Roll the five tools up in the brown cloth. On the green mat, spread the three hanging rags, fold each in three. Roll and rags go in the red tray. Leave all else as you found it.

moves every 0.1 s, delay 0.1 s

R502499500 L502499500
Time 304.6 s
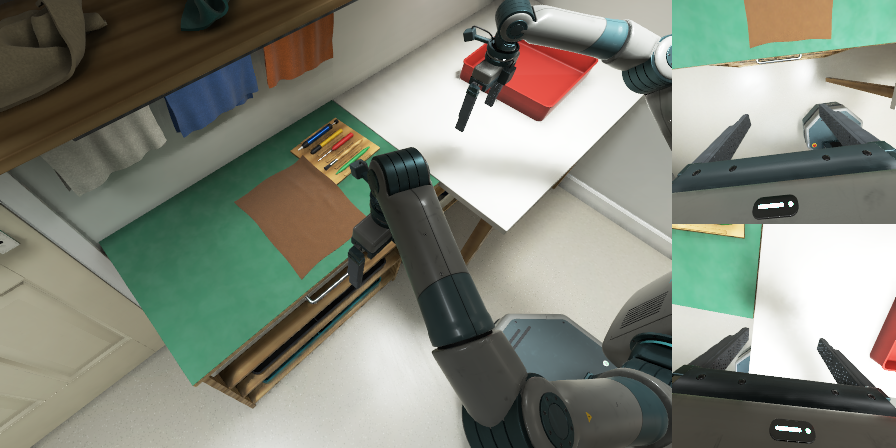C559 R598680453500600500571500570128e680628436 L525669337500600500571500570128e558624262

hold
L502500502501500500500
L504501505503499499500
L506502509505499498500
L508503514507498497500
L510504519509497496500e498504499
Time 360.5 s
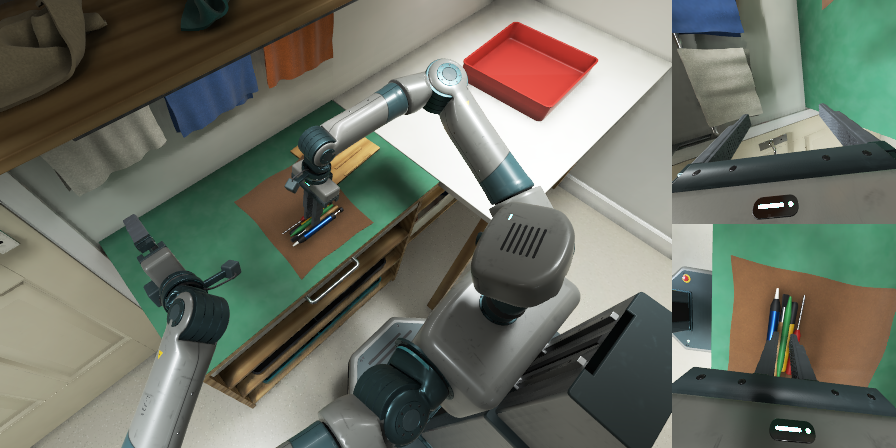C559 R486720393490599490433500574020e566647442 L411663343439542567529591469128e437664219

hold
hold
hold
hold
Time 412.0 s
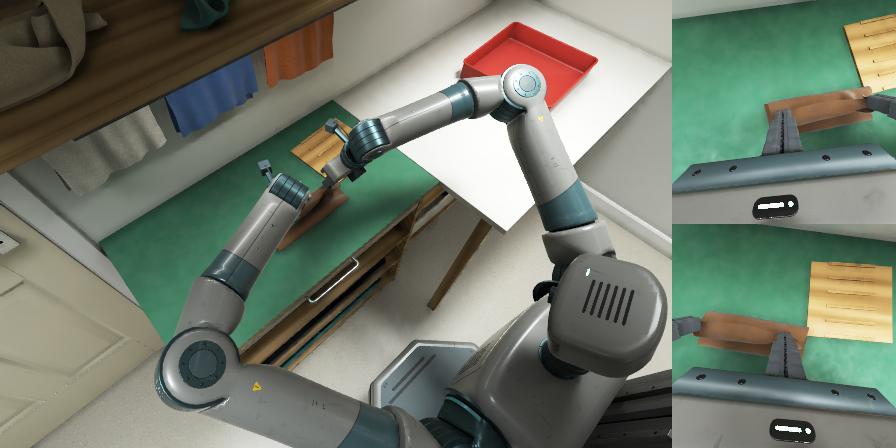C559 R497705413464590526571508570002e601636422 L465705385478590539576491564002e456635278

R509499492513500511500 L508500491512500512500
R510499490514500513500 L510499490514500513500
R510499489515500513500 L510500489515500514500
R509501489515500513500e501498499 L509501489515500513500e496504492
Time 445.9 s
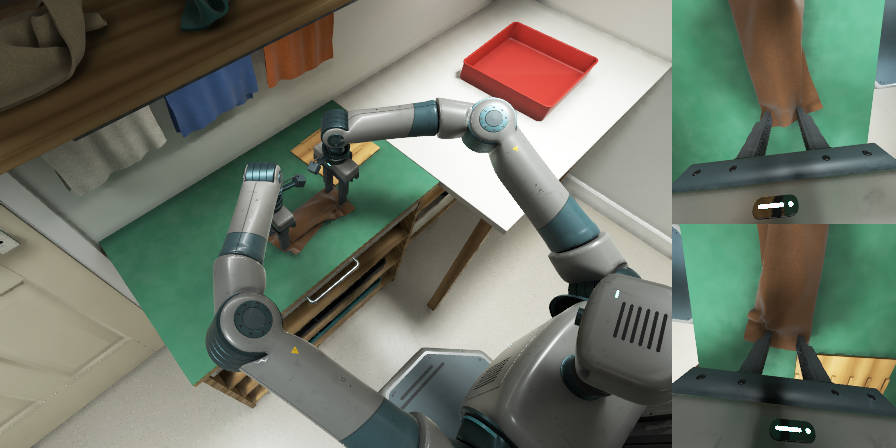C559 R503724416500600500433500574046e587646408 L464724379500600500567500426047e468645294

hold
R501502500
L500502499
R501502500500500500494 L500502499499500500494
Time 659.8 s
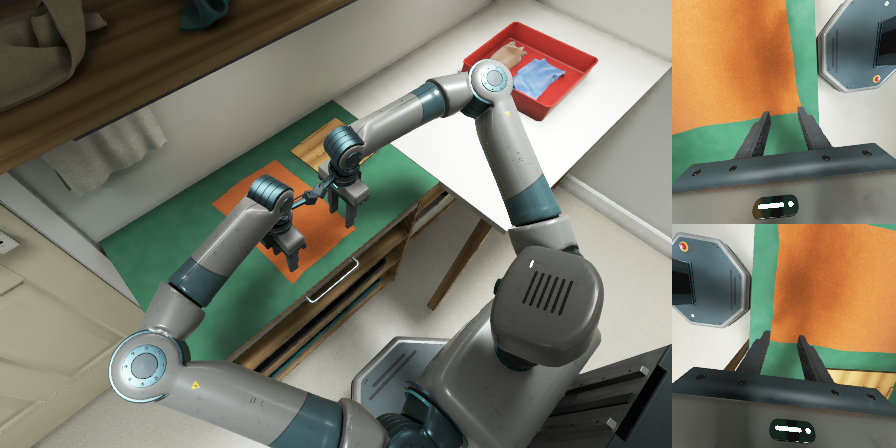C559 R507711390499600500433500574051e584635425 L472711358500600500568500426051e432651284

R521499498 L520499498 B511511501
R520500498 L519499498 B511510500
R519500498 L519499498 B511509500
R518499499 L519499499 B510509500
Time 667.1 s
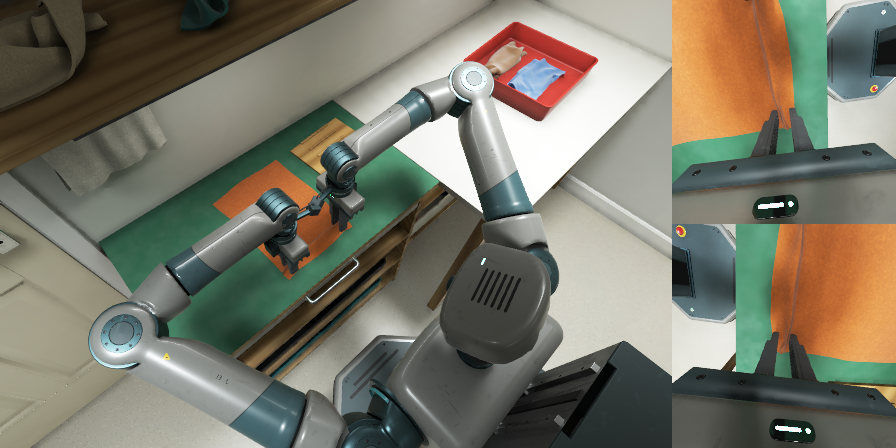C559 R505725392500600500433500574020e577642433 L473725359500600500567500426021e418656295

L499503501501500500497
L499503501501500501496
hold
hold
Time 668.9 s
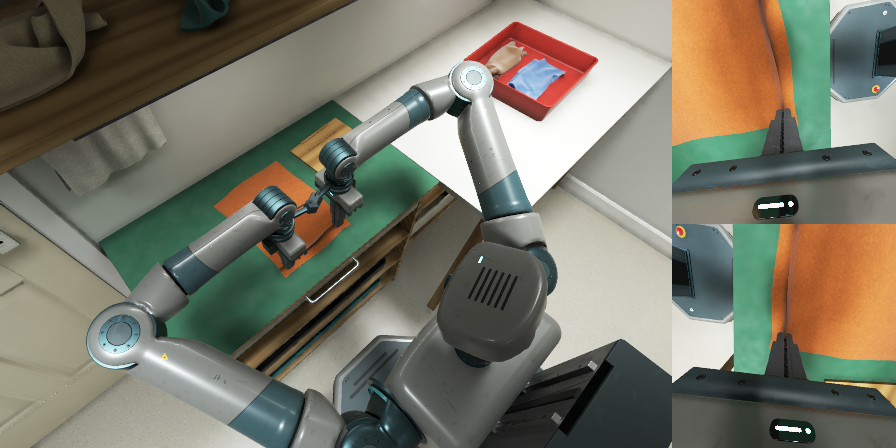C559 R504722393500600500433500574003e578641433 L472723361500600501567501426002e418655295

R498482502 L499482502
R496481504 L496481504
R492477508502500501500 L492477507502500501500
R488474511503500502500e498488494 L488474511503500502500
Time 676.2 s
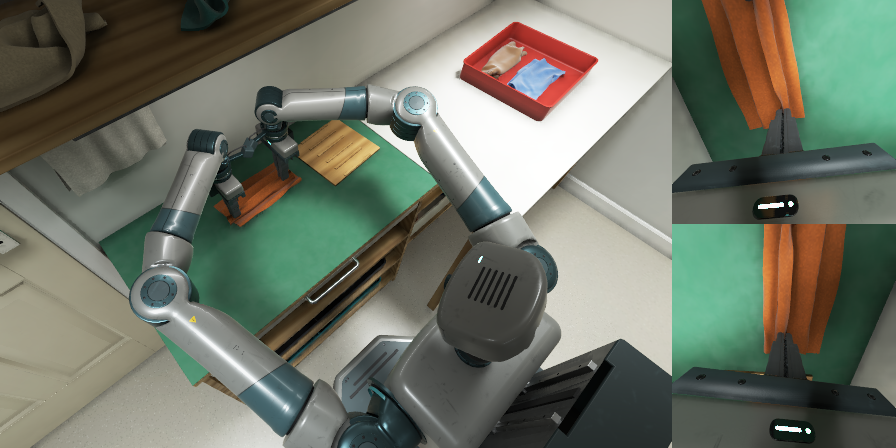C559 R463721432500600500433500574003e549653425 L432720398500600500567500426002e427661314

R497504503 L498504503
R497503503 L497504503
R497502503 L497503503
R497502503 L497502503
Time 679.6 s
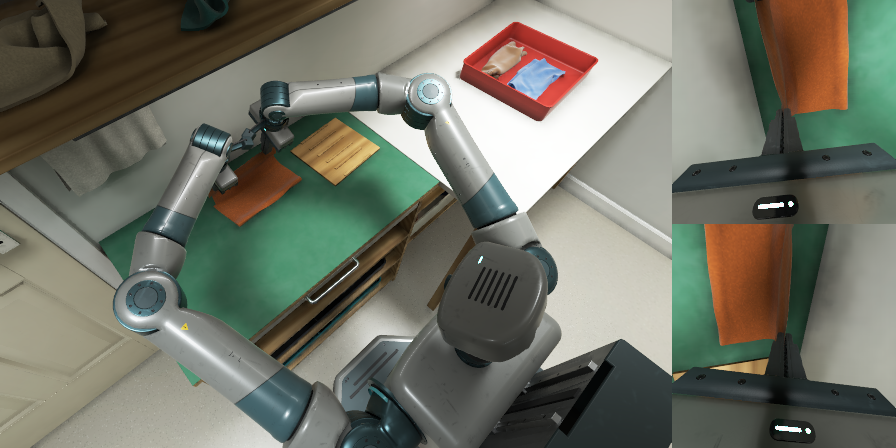C559 R451706445475593528437463569002e554644424 L420706411475593528562537431002e426653308

R515510483487500488500 L515510484488500489500
R514509484490500490500 L514508485490500491500
R513507486492500493500 L512507486492500493500
R512505488494500495500 L512505487493500494500
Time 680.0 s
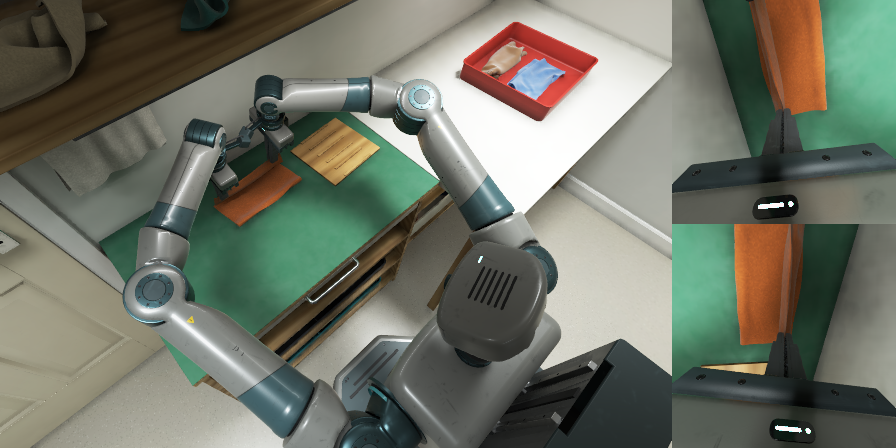C559 R456711440488598514434482573002e549647423 L425710406487598514566519427002e428655312

R511505488495500495500 L511505488494500495500
R511505488495500495500 L511505488495500495500
R511505488495500495500 L511505488495500495500
R511504488495500495500e496502498 L511504488495500495500
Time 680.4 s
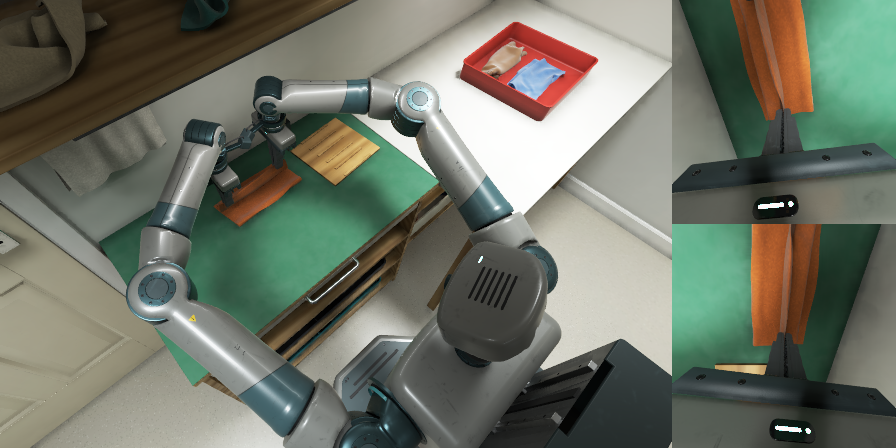C559 R460713436494600507433491574002e549648423 L428713402494600507567509426002e428656313

R511504489495500496500 L510504489495500496500
R508504492496500497500 L508504491496500497500
R504505495 L504505495
R501505499 L501505499
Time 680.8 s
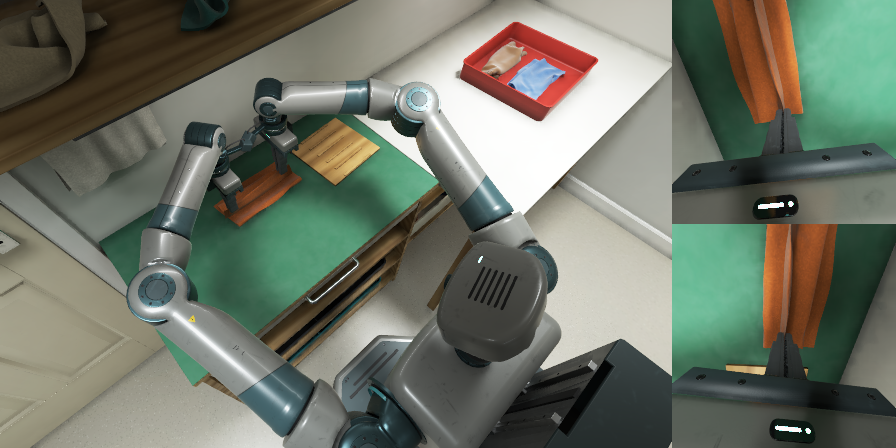C559 R463714432499600501433498574002e549649423 L432714399499600501567502426002e427658313

R498503501 L498504502
R498503503 L497503503
R497503504 L497503503
R497503504 L497503503500500500500
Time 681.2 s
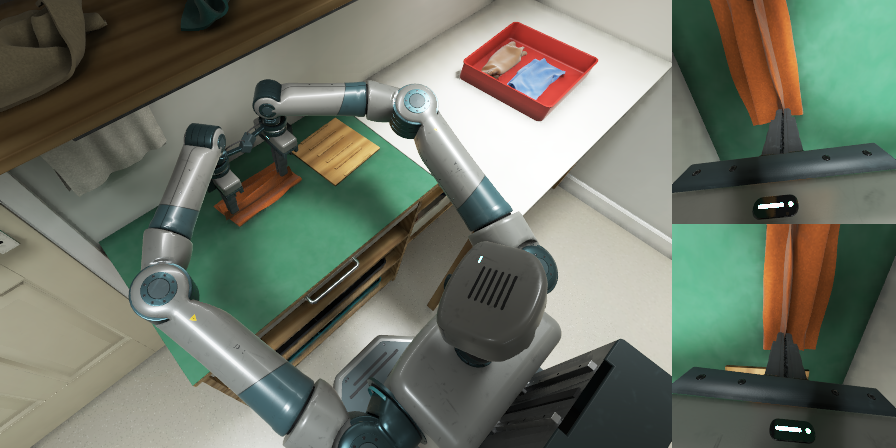C559 R463716433500600500433499574002e548650423 L431716399500600500567500426002e428659314

R497504503 L497504503
R498504502 L497504503
R498504503 L498504503
R498504503 L498504502
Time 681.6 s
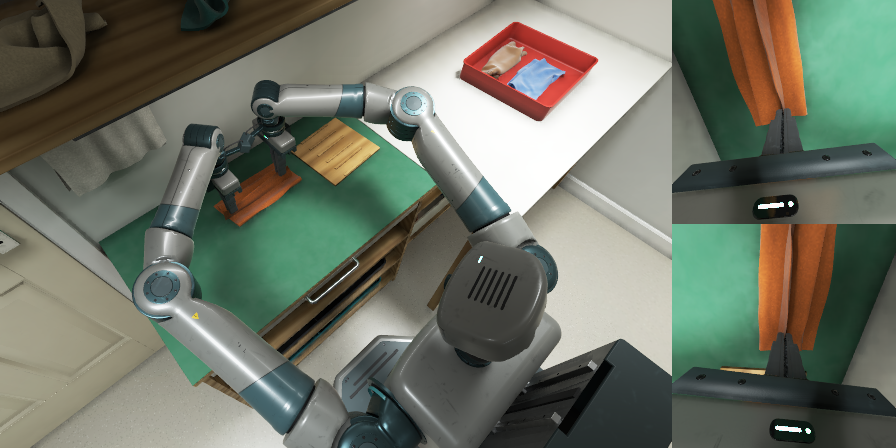C559 R462718434500600500433500574002e547652423 L430718400500600500567500426002e428660315

R498505502 L499505502e503502505
R499505502 L499505502
R499505502 L499505502
R499506501 L499505501
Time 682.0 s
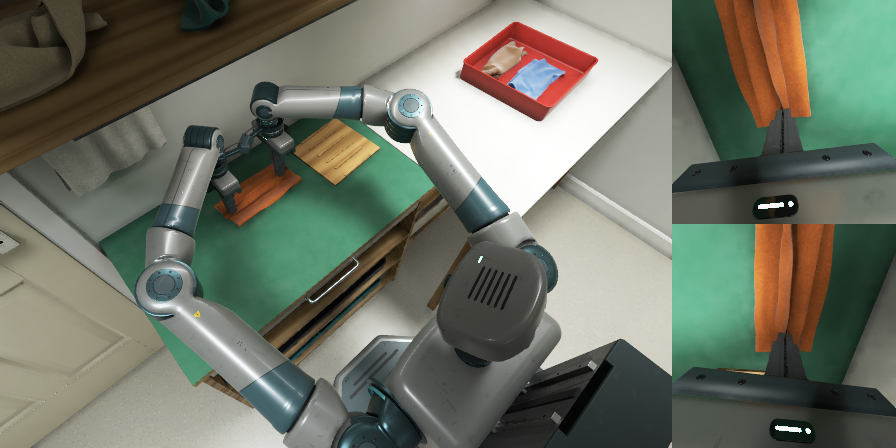C559 R461720435500600500433500574002e546653423 L429720401500600500567500426002e429660316

R500506500 L499506500
R500505500 L500505500
R500503500 L500504499
hold
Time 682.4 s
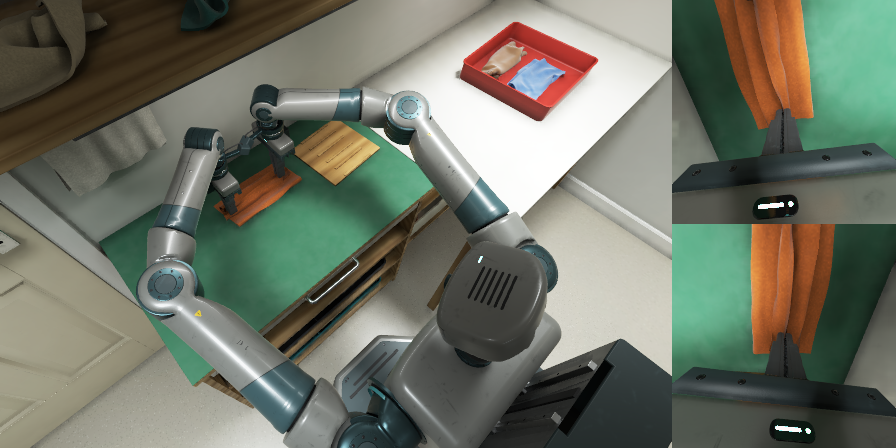C559 R460722435500600500433500574002e545654423 L429722402500600500567500426002e429661316

hold
R501500499
hold
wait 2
R500496500501500501500 L500499500501500501500
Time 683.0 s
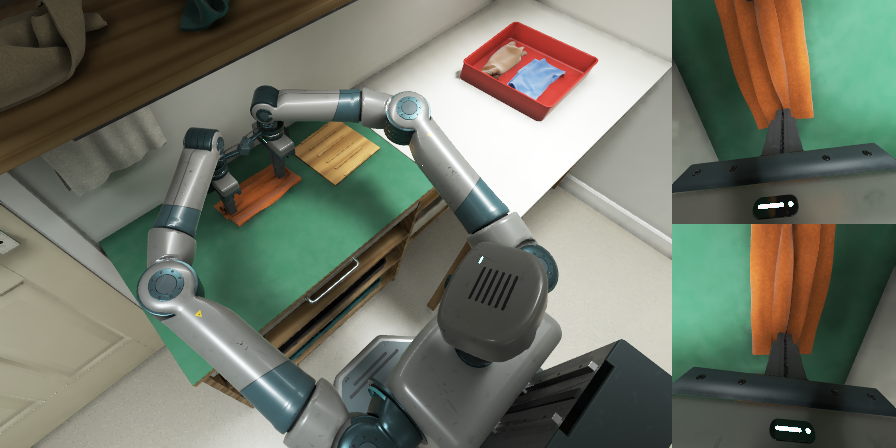C559 R460723435500600500433499574003e545655423 L429722402500600500567500426002e429661316

R499492501503500503500 L500496501503500503500
R498486502506500505500 L499490502506500505500
R498482503507500506500 L498485502508500506500
R498479503508500507500 L497481503509500507500
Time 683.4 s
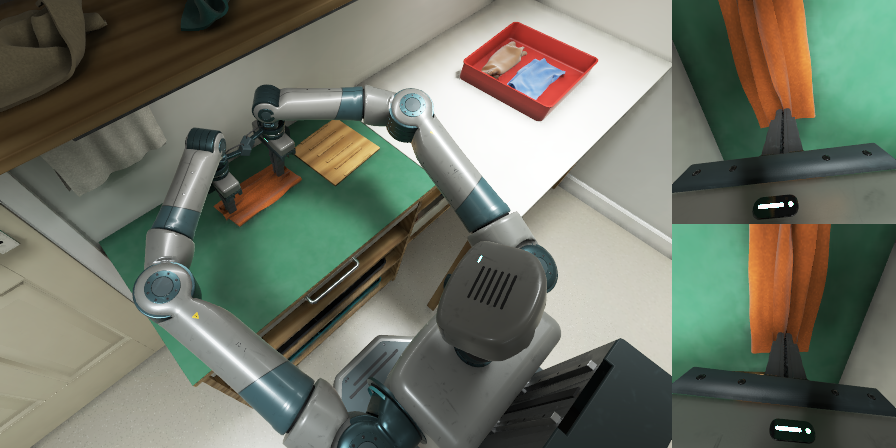C559 R460720436496600505433494574002e547653424 L428720402496600504567506426002e428661315

R497478503509500508500e513484502 L497480503509500508500
R496478505510500510500e515484503 L496479505510500509500
R495478506512500511500e516483502 L495479506511500511500
R494478508513500512500e517485503 L493478507513500512500
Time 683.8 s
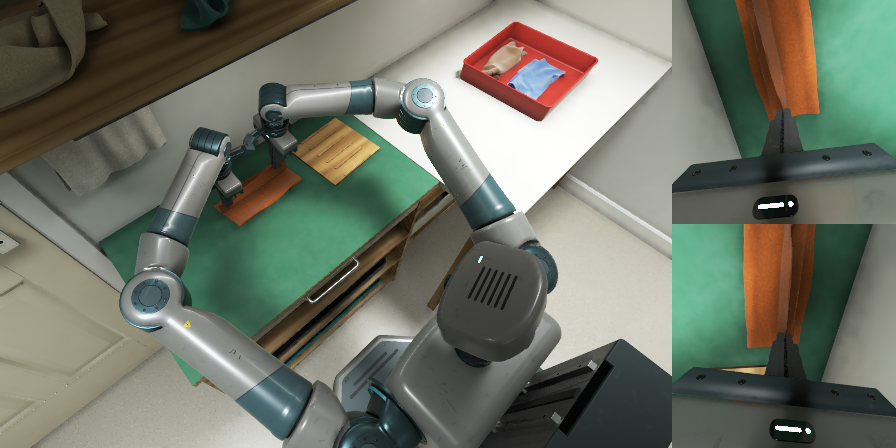C559 R458713438486598516434479572002e552647425 L427714404486598516566521428002e426657310

R492477509515500513500e516485502 L493478509515500513500
R492477509515500514500e517486503 L491476509516500514500
R491478509516500515500 L491477510516500515500
R491483510516500515500 L491483510516500514500
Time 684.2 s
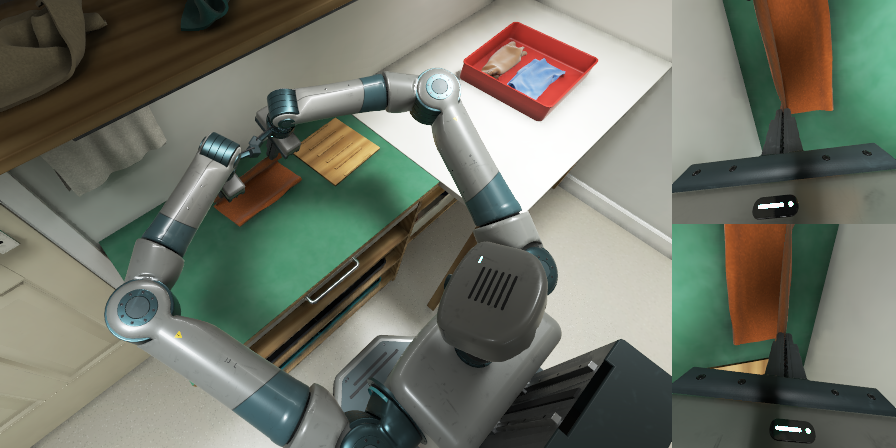C559 R455705441471590532439457567002e559641426 L424706407471590532561543433002e423653304

R490490511515500514500 L491491511516500514500e495500490
R490499512514500513500 L490498511515500513500
R490504511513499512500 L490504510514500512500
R492507508512499511500 L493507508512500511500
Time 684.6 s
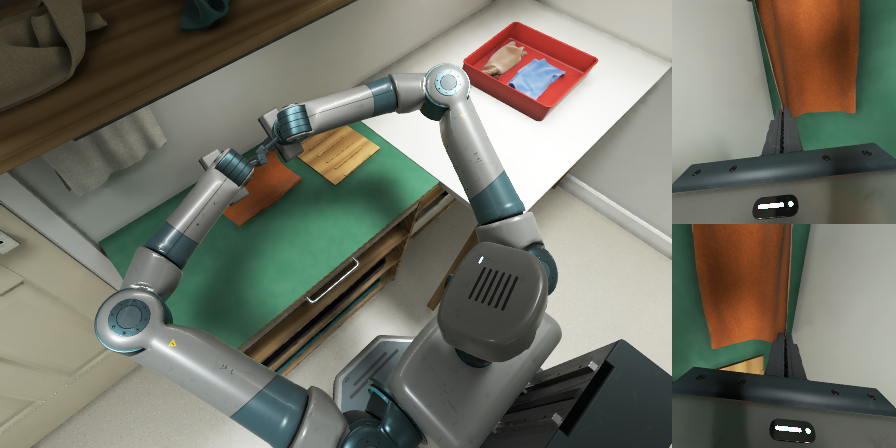C559 R452703445457577547448436557003e563639427 L420703411457577547552564443002e421652299

R496508504511500510500 L497508504511501510500
R501508498509500508500 L502508499508501508500
R506508493506500506500e503505503 L506508494506500506500
R509507491505500505500 L508508491505500504500
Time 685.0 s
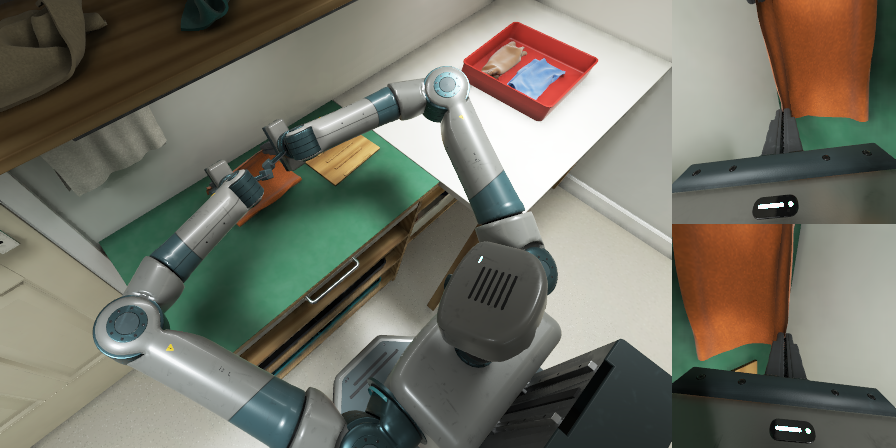C559 R450706446449566556456425548003e565642429 L419707412449566556544575451002e419656297

R510507490504500504500 L509507490504500504500
R510507490504500503500 L509507490504500503500
R509507490503500503500 L509507490503500503500
R509506490 L509507490502500502500
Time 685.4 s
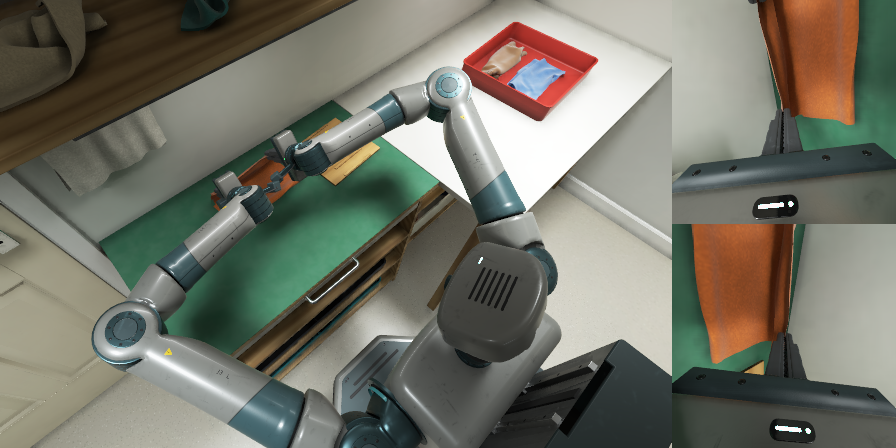C559 R453709443446560559459420544002e566643430 L422709409447560559541580455002e418659295

R509506490501500501500 L510506490
R509506490501500500500 L510505490501500501500e499502499
R509506490501500500500 L510506490
R509506490 L509505490
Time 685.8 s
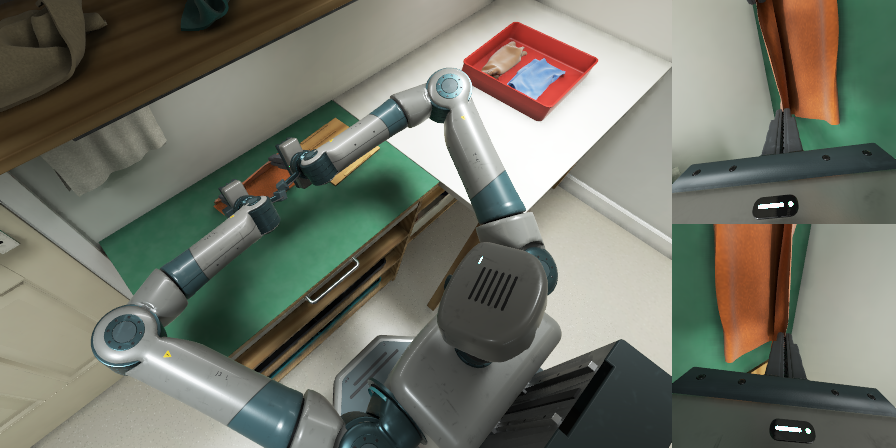C559 R456711440445559560460419543003e567645431 L425712406446558560539581457002e417660294

R509505490501500501500 L509505490
R508504491 L507504491
R506503493 L506503493501499501500
R504501496
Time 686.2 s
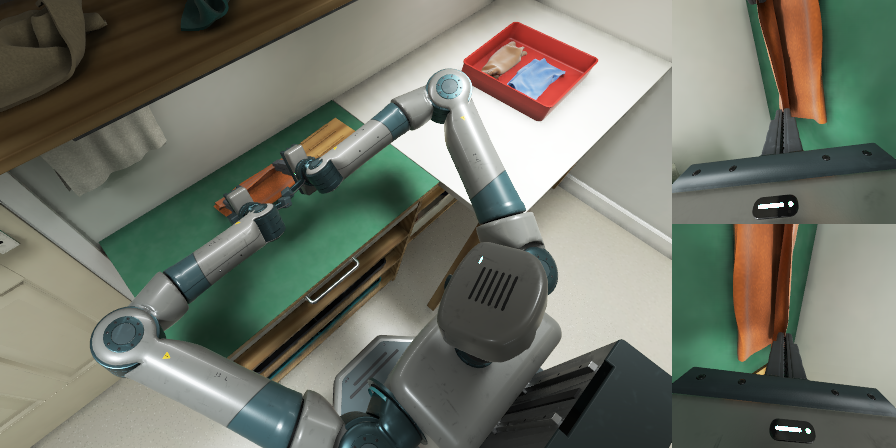C559 R459713437445558560461418542003e568646431 L428714403445558560539581457002e416661294

R502500498 L502501498
L501500499500500500500
hold
hold
hold
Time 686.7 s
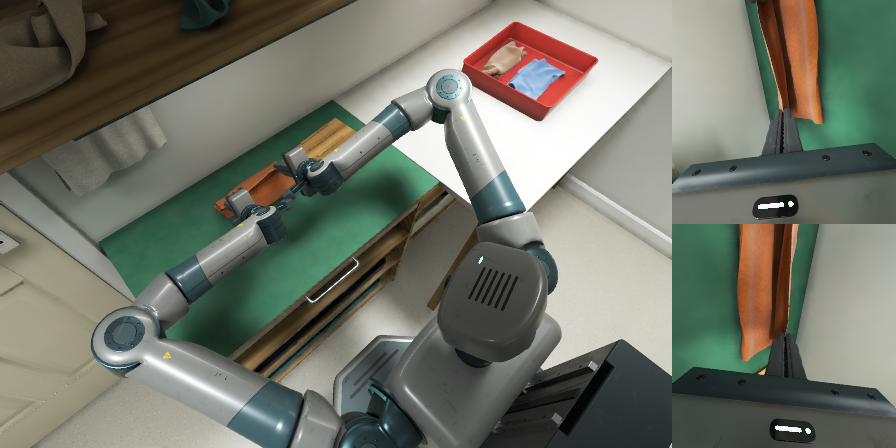C559 R459714436445558560461418543003e568646431 L428714402445558560539582457002e416662294

R502499498 L502499498
R504499497 L503499496
R506499494 L505498494
R507499492 L507498493
R508499491499500499500e501496499 L508498492499500499500
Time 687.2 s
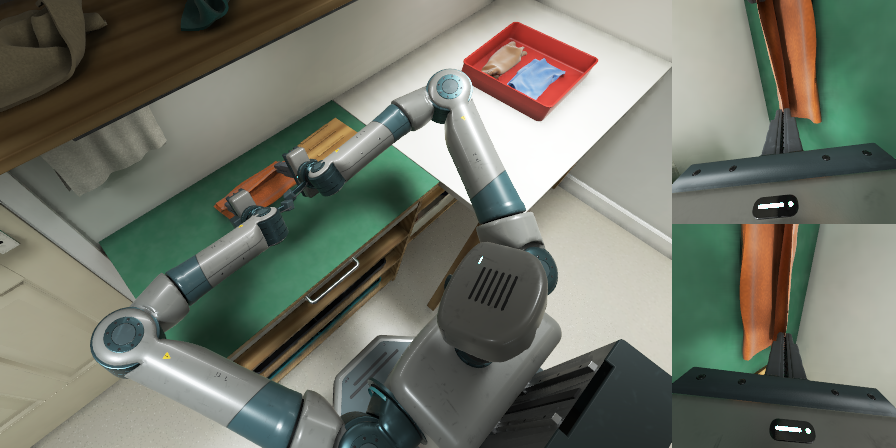C559 R460714435445558560461418542003e568646431 L429714401445558560539582458002e416662293

R508500492497500497500 L508499492497501497500
R508501492493500493500 L507499492492500493500
R507501492489501490500 L506500492488500490500
R506500493488501489500 L506499494488500489500
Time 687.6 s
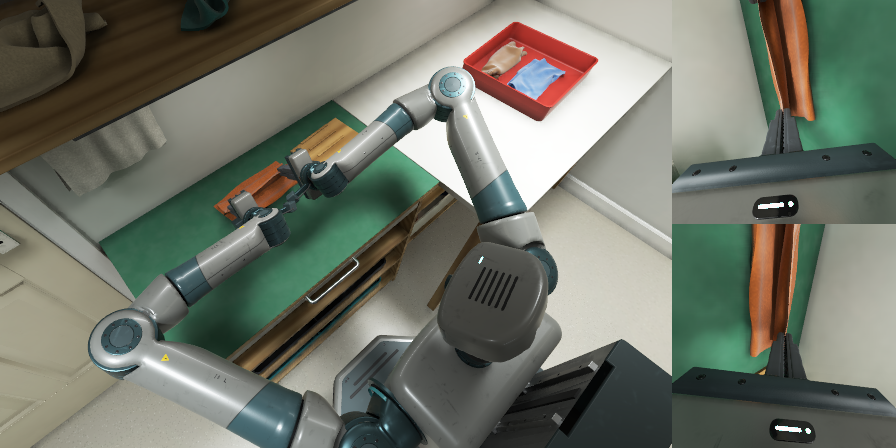C559 R463714433447561558458421545003e569644431 L431714399447561559541579454002e416660293

R505499495489500491500 L505499495490500491500e503489501
R503500496 L504499497494500494500
R502499498 L502499498
R501499499499500499500
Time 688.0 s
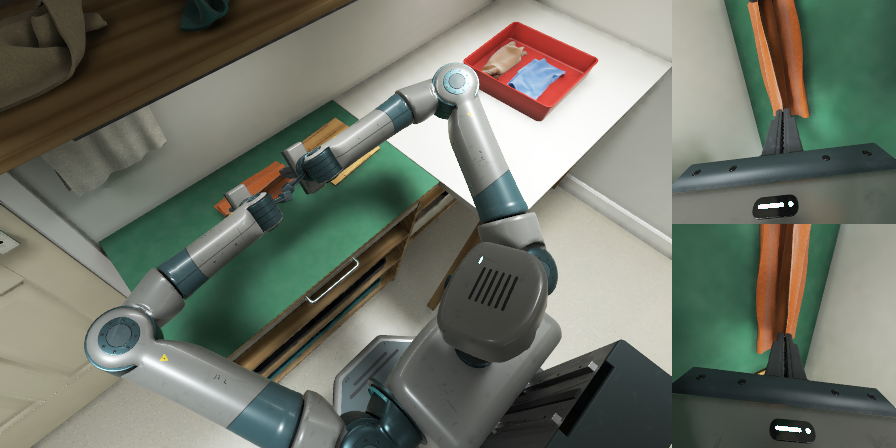C559 R464714431454573550451432554002e570641430 L433714397455574550550568446002e417656293

hold
hold
hold
R500499501 L500499501
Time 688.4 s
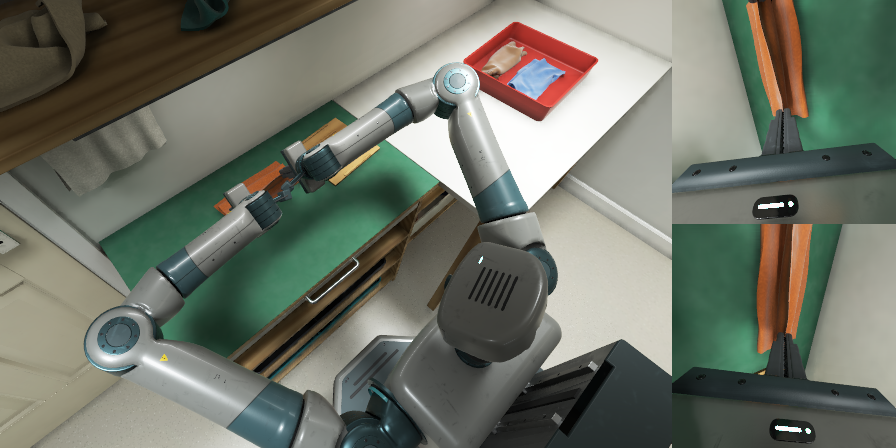C559 R464714431455574550450433555002e570641430 L433714397455574550550567445002e417656293

R498499502 L498499502499500500500
R496499505499500499500 L496499504499500499500
R494499506498500499500 L495499506499500499500
R493498508498500499500 L495499506498500499500
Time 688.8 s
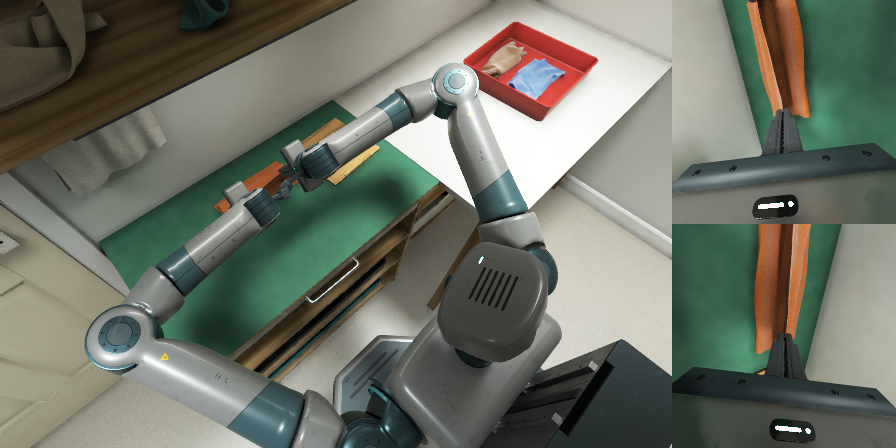C559 R463714432456575549449434555002e569641430 L432714398456575549551566444002e417656293

R492498508498500499500e494500498 L494499507498500499500
R493498509498500498500 L494498507498500498500
R493498508 L494498507
R493499508499500498500 L494498506499500498500
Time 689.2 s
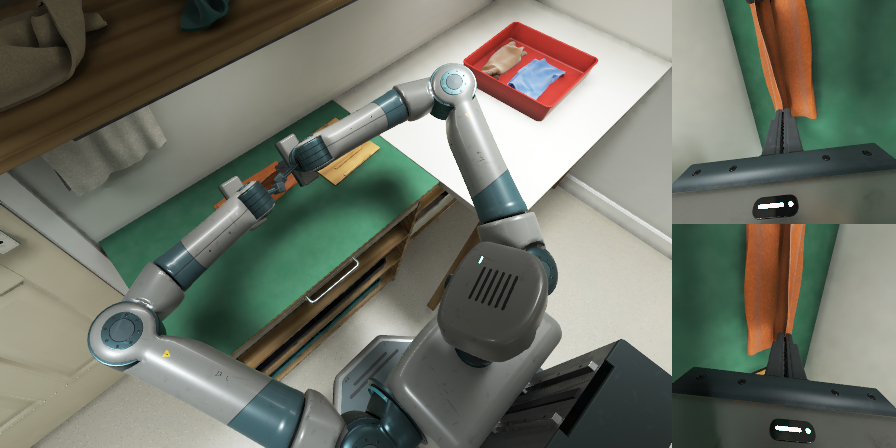C559 R461714435457577547448436557002e568641429 L430714401457577547552564443002e418656295

R493499508498500498500 L494499507498500499500
R494500507497500497500 L494500506497500497500
R495501506495500496500 L495501505495500496500
R496502505494500495500 L496502504494500495500
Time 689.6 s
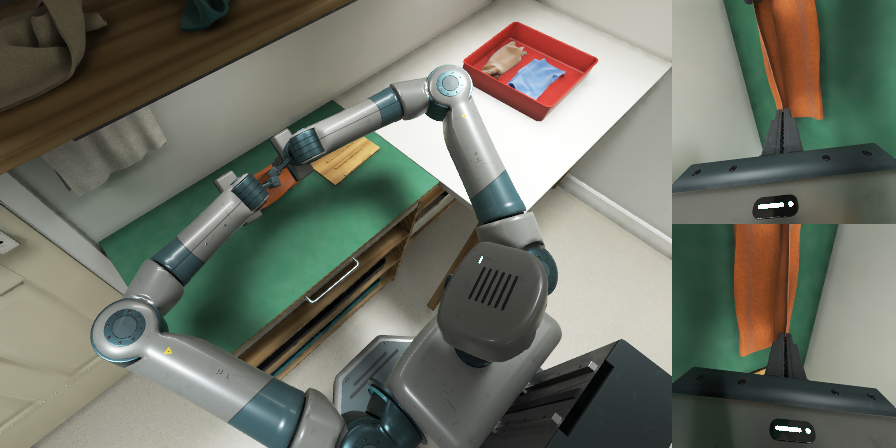C559 R458714438459580545446440559002e566642429 L427715403459580545554561441002e419656296

R496503504494500494500 L497502504493500494500
R497502503494500495500 L498502503494500494500
R498501502495500496500 L499502502495500496500
hold
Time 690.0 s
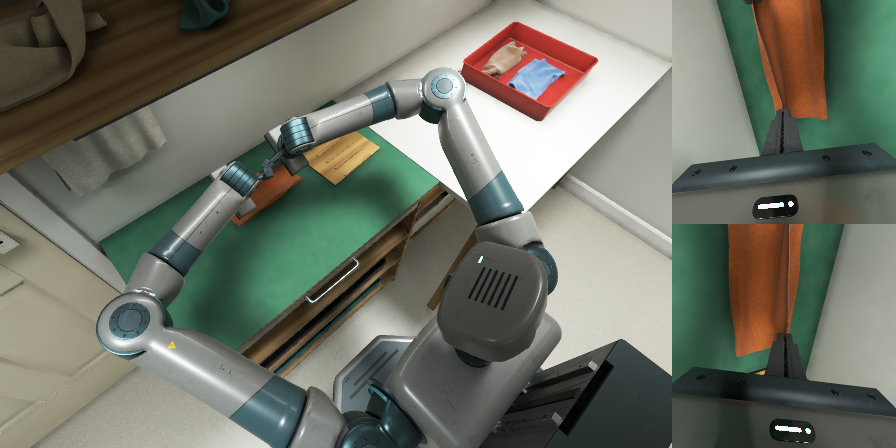C559 R457715439465585539443448563002e563643428 L426716405465585538557552437002e420656299

L501500500499500499500
hold
hold
hold
R500500500499500498500 L500499500498500499500
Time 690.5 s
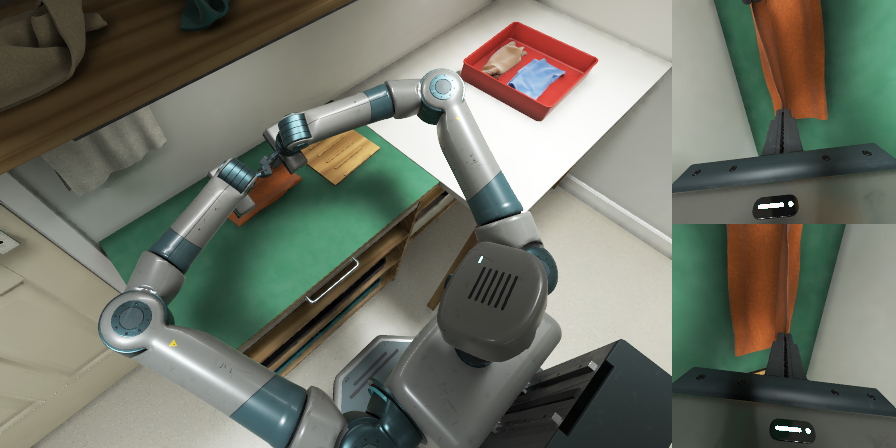C559 R456715440466586537442450564002e562644428 L426716405466586537558550436002e420657300

R500501500497500497500 L499499500497500497500
R499501500494500495500 L499500501494500495500
R499502501493500493500 L498501502493500493500
R499502501492500492500 L498501502492500492500
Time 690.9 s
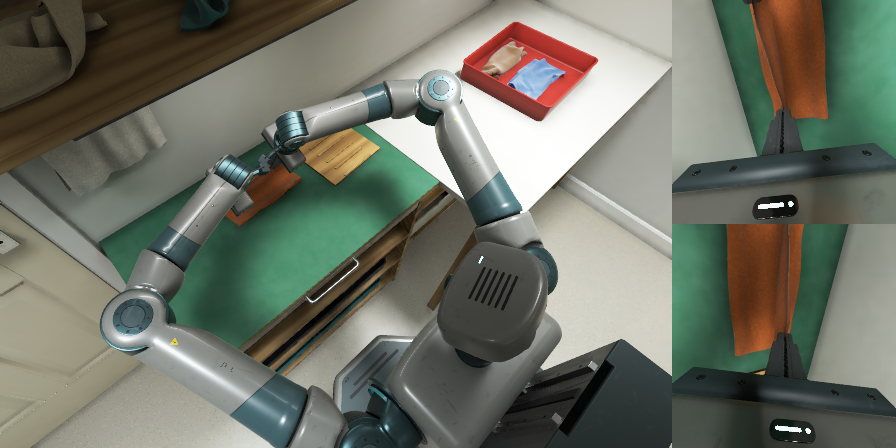C559 R456716440469589534440454566002e561644428 L425716405469589534560546434002e421657301

R499502501491500492500 L498501502491500492500
R499502501491500492500 L498502502491500492500
R499503501491500492500 L499502502491500492500e511502519
R499503502492500492500e478509491 L498503502492500492500
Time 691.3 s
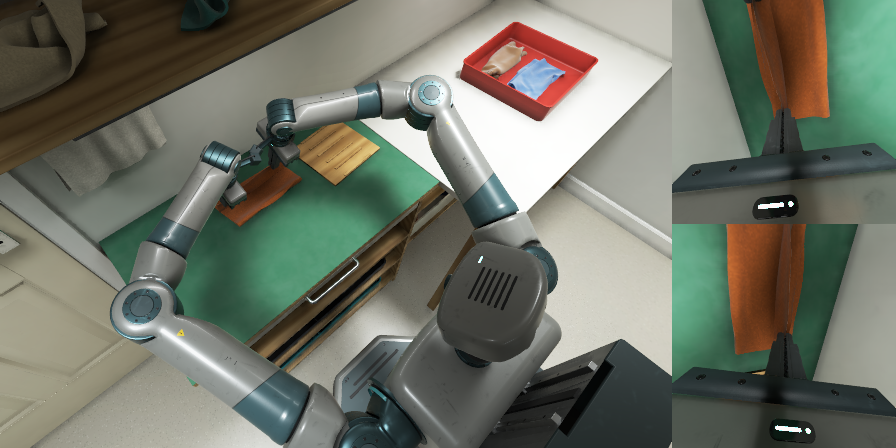C559 R455717440478594525436467570002e556647426 L424717406478594525563533430002e423657306

R499503501492500492500 L498503502492500493500
R500503501492500492500 L498503502491500493500
R499504500492500492500 L499503502491500493500
R500505501492501493500 L499504502492500493500
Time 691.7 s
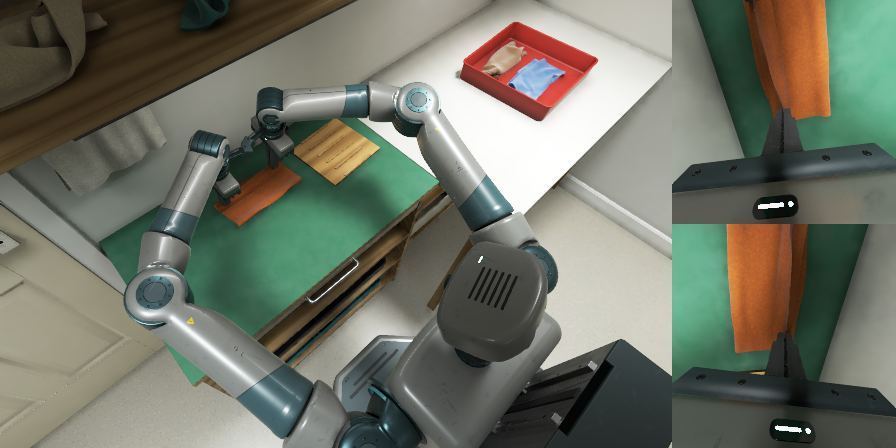C559 R455718441487598515434481572002e549650424 L424718407487598515566520427002e427658312

R500505501493500494500 L499505501493500494500
R500505501494500494500 L499505500494500494500
R500505500494500495500 L500505500494500495500
R501505499495500495500 L500504500495500496500
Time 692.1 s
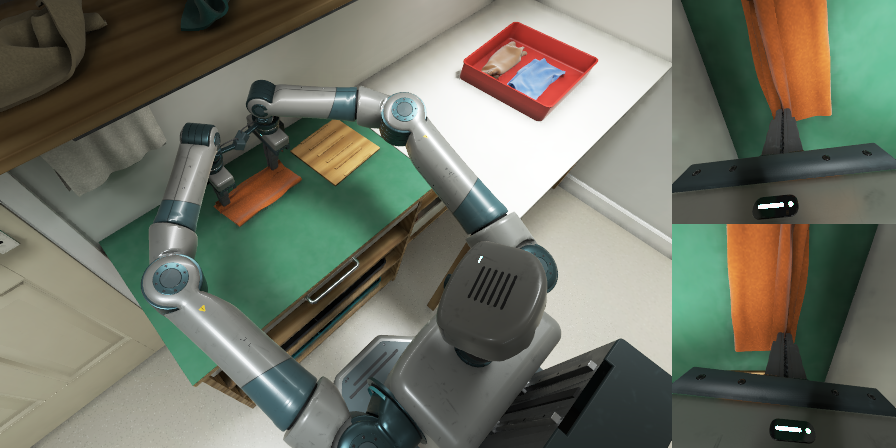C559 R454720442495600505433493574002e541654420 L423720408495600506567507426002e431660319

R501503499 L500504500496500497500
R501501498498500498500
L501501499499500499500
R501501499
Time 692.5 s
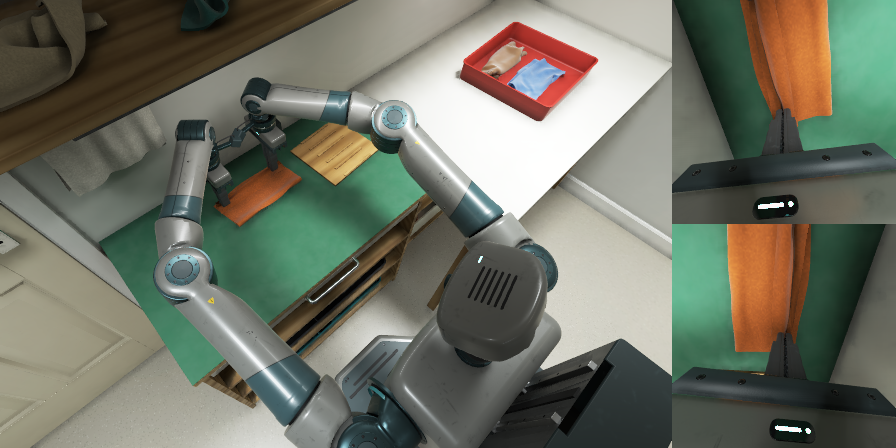C559 R454722442500600501433499574003e537657417 L423721408500600501567501426002e434662323

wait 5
R501501499
hold
L501502499
R501502500
R501501499500500500505 L501501499500500500510
